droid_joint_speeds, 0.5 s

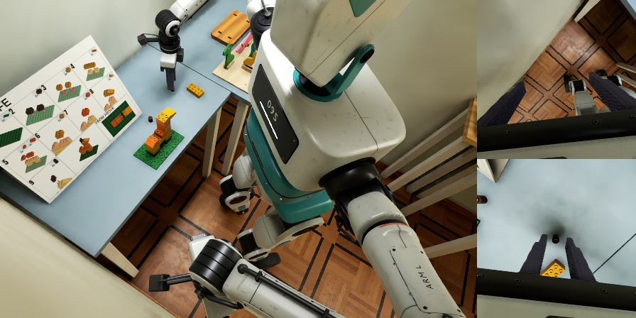R joints 68 102 -99 119 -102 61 -139, 261 -476 42, 0 0 -100, -35 -94 0, 37. L joints -31 130 31 126 116 -66 53, 355 261 235, 0 0 -100, 0 -100 0, 128. Torso joints 392. Base. Camera 412 307 927, -29 -40 -87, -93 33 16

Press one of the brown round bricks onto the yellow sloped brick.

[-0.07, -0.06, -0.07, -0.05, -0.07, -0.12, 0.05, 0.71, 0.00, 0.00, 0.00, 0.00, 0.00, 0.00, 0.00, 0.00, 0.000, 0.000, 0.000, 0.000]
